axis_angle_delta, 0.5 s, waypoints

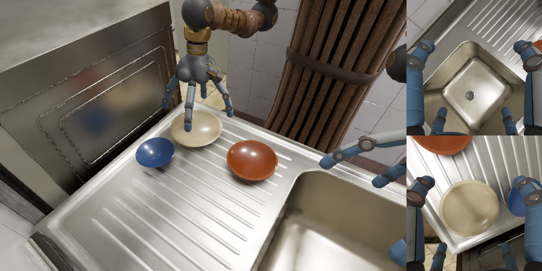R 517 -167 115, 17 9 -98, 55 -83 2, 195, tips 0 -110 179, 110 0 179, 0 110 179, -110 0 179. L 574 356 242, 50 -20 -84, 5 -96 26, 195, tips 0 110 179, 110 0 179, 0 -110 179, -110 0 179. Camera 890 276 593, -46 -51 -73, -72 70 -4

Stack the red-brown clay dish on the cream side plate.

right position: -0.8 7.8 2.0; rotation: 0.49 -0.87 0.02 17.1; thumb: 0.0 0.0 0.0; index: 0.0 0.0 0.0; middle: 0.0 -0.1 0.0; ring: 0.0 0.0 0.0
left position: 0.0 0.0 0.0; rotation: 0.69 -0.66 0.29 0.1
